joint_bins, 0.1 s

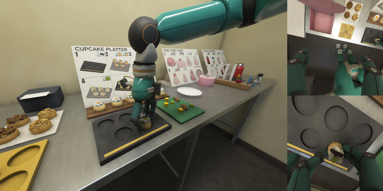R joints 78 71 -78 124 80 -75 138, 371 -218 33, 0 0 -100, 40 -92 0, 35, tips 0 -26 145, 12 26 146, -12 26 147. L joints 117 73 -60 101 -58 115 -26, 382 215 412, -1 -1 -100, 0 -100 1, 126, tips 0 75 145, 12 -74 147, -12 -74 147. Torso joints 469. Base. Head -39 24. Camera 179 -59 234, 71 -58 -41, -63 -77 0

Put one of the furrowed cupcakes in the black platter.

128 128 128 128 128 128 128 42 128 126 128 128 128 128 128 128 128 128 128 128 128 128 128 128 255 128 128 128 128 128 128 128 128 128 128 128 128 128 128 128
